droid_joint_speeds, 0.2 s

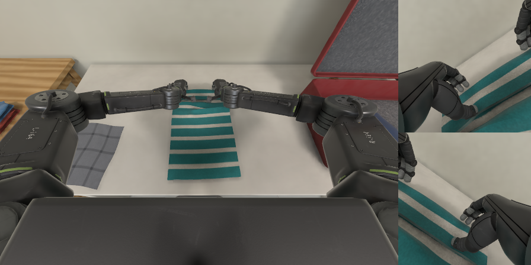R joints 71 34 -96 93 10 -49 95, 631 -74 787, 35 19 -92, 93 3 37, 34, tips 13 16 104, 17 63 106, 3 63 105, -11 63 102, -23 65 92. L joints 73 31 -100 94 10 -54 100, 629 67 787, 36 -17 -92, -93 -2 -36, 35, tips 12 -16 105, 18 -63 105, 3 -63 105, -10 -64 102, -23 -65 92. Torso joints 630. Base. Head 0 60. Camera 120 0 1283, 50 0 -87, 0 -100 0

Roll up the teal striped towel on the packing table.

[0.01, -0.11, 0.02, -0.28, 0.08, 0.16, -0.08, 0.57, 0.000, 0.000, 0.000, 0.000, 0.000, 0.000, 0.000, 0.000, 0.000, 0.000, 0.000, 0.000, 0.000, 0.000, 0.000, 0.01, -0.11, 0.02, -0.27, 0.07, 0.16, -0.07, 0.56, 0.000, 0.000, 0.000, 0.000, 0.000, 0.000, 0.000, 0.000, 0.000, 0.000, 0.000, 0.000, 0.000, 0.000, 0.000, 0.001, 0.000, 0.000, 0.00, 0.00, 0.00]
